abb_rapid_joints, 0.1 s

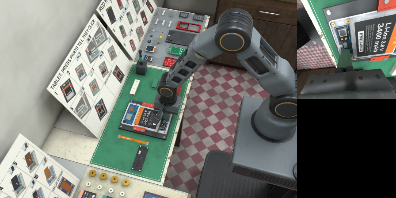R joints -2 37 117 0 25 -89, 455 12 33, 0 0 -100, 100 1 0, 0. Torso joints 521. Base. Camera 294 742 1121, 19 -57 -80, -96 -30 -1
MoveAbsJ [-1.8,37.4,117.3,0.0,25.5,-89.1], vmax, fine, tool0;
g_MoveTo 0.0;
Set_torso [520.9];
Set_base [0.0,0.0,0.0];

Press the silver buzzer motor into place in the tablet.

MoveAbsJ [-1.8,37.0,117.4,0.0,25.6,-89.1], vmax, fine, tool0;
g_MoveTo 0.1;
